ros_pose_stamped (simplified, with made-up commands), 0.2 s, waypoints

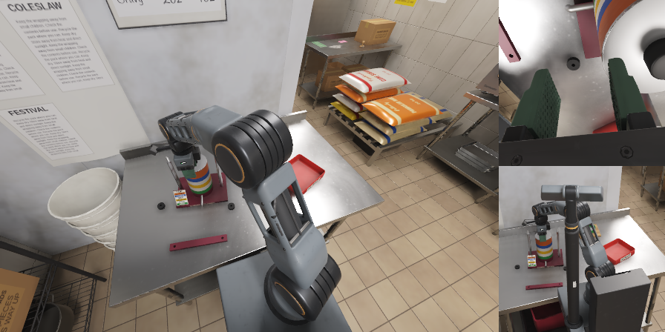R 497 210 237, 0 1 -100, 99 -15 0, 44. Base. Head -18 48. Camera 14 142 747, 63 -21 -75, -31 -95 0
pose: {position: {x: 0.4968, y: 0.2097, z: 0.2373}, orientation: {x: -0.759, y: -0.651, z: -0.001, w: 0.003}}
gripper: {position: 0.0443}
base: {forward: 0.0000, left: 0.0000, turn_left: 0.000}
head: {pan: -0.317, tilt: 0.843}

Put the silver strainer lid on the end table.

pose: {position: {x: 0.5418, y: 0.2017, z: 0.2550}, orientation: {x: -0.759, y: -0.651, z: -0.002, w: 0.002}}
